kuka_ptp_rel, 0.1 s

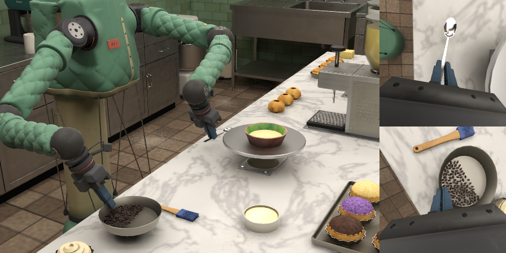R joints 34 65 -12 67 -98 83 -95, 784 -855 64, 39 26 -89, 92 -22 33, 3. L joints 87 -9 -97 67 -101 105 154, 783 -271 52, 8 41 -91, 98 -20 0, 9. Torso joints 698. Camera 1633 -1779 785, -49 79 -37, 85 52 -2

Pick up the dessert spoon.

R: PTP_REL {A1 0.15, A2 0.00, A3 -0.07, A4 -0.03, A5 -0.01, A6 0.09, A7 0.03}
R: GRIP(0.0)
L: PTP_REL {A1 0.06, A2 0.02, A3 0.05, A4 0.04, A5 0.05, A6 0.07, A7 0.00}
L: GRIP(1.2)
